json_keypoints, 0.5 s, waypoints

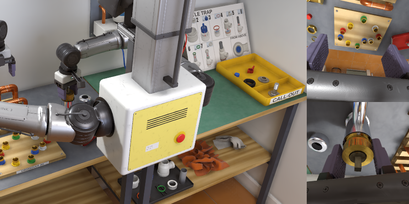R 439 84 117, 0 0 -100, -25 97 1, 47. L 430 360 277, 0 0 -100, 0 -100 0, 94. Camera -998 779 1172, 65 -51 -56, -56 -82 11
{"right": {"points": [439.0, 83.9, 236.8, 447.1, 52.0, 116.6, 430.3, 116.9, 117.0]}, "left": {"points": [429.8, 360.0, 397.2, 429.9, 302.7, 277.3, 430.0, 416.7, 277.0]}}

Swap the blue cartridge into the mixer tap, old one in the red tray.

{"right": {"points": [439.2, 84.5, 238.4, 464.6, 76.2, 118.3, 412.3, 93.2, 118.6]}, "left": {"points": [430.0, 359.7, 397.0, 430.2, 302.4, 277.1, 430.2, 416.4, 276.8]}}
